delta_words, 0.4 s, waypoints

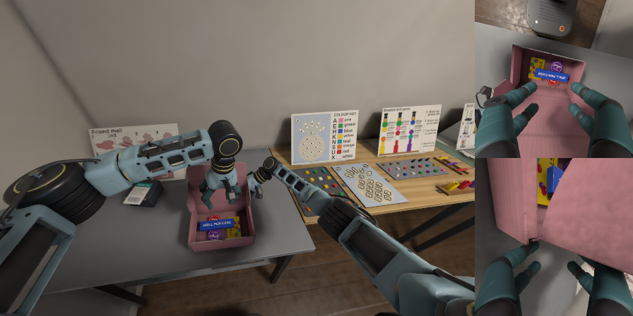R -8 603 434, -71 69 -14, -68 -72 -14, 42, tips 19 -29 131, 19 29 131, -19 29 131, -19 -29 131. L -55 421 292, -12 99 -3, -94 -12 -32, 48, tips 19 32 131, 19 -32 131, -19 -32 131, -19 32 131. Base. Camera 1445, 0 66 75, 100 0 0

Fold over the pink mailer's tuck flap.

R right 1 tipaway 0 open 1t500500500i500500500m500500500r500499500 L right 6 up 51 away 5 cw 42 tipleft 8 open 1t500500500i500500500m500500500r500500500
